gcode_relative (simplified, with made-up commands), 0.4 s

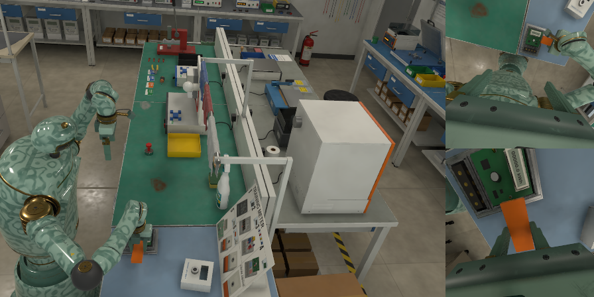R 446 -219 880, 1 0 -100, 100 -8 1, 41. L 345 -48 1254, 0 0 -100, 0 -100 0, 110. Base. Camera 554 -1221 2107, 15 80 -58, 99 -12 9

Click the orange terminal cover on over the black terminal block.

T1 G91 G1 X-51.0 Y64.8 Z-1.0 A-0.4 B0.1 C2.4 S31.1
